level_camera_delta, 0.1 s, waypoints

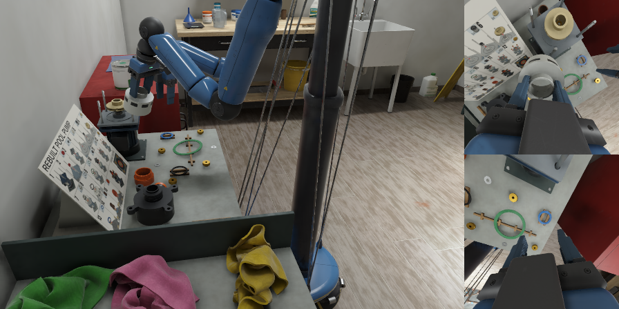R -272 530 1368, -8 100 -1, -69 -5 72, 63. L -311 418 1144, -31 94 17, 56 4 82, 49. Base. Camera 724, 1 50 86, 100 -1 0

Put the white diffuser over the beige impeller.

R500501500499500501500 L459476537499500499492 B500500500
